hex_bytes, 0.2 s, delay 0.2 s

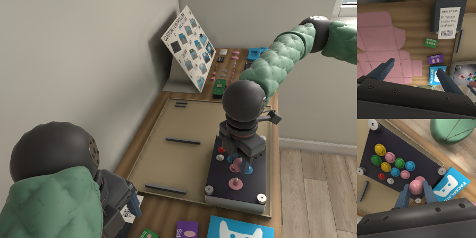R 102 524 410, 1 100 0, 51 0 -86, 33. L -158 405 176, 0 100 0, 53 0 85, 110. Base. Camera 1447, -7 65 76, 99 11 0

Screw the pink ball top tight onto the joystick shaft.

7E88058287FF8007F0C907FF8067FD800800800000800800800
